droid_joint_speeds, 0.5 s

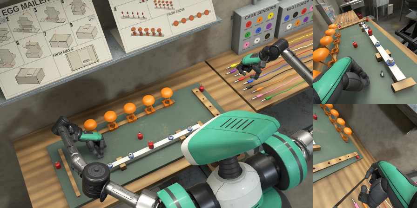R joints 117 84 -71 99 102 -80 -8, 531 -396 183, 1 1 -100, 90 43 1, 10, tips 17 30 106, 18 65 108, 6 44 74, -10 40 66, -21 39 60. L joints 118 40 -111 42 143 -101 -78, 590 316 37, -36 1 -93, -6 100 3, 0, tips 15 -41 125, 16 -52 126, 6 -44 74, -10 -40 66, -21 -39 60. Torso joints 110. Base. Camera -423 447 1306, 65 -27 -71, -46 -88 -9

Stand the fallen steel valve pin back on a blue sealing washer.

[0.00, 0.00, 0.00, 0.00, 0.00, 0.00, 0.00, 0.90, 0.000, 0.000, 0.000, 0.000, 0.000, 0.000, 0.000, 0.000, 0.000, 0.000, 0.000, 0.000, 0.000, 0.000, 0.000, 0.18, 0.25, 0.05, 0.59, -0.20, -0.03, -0.22, 0.84, -0.002, 0.041, 0.004, -0.004, -0.036, 0.003, 0.000, 0.000, 0.003, 0.000, 0.000, 0.003, -0.001, 0.000, 0.003, 0.000, 0.000, 0.000, 0.000]
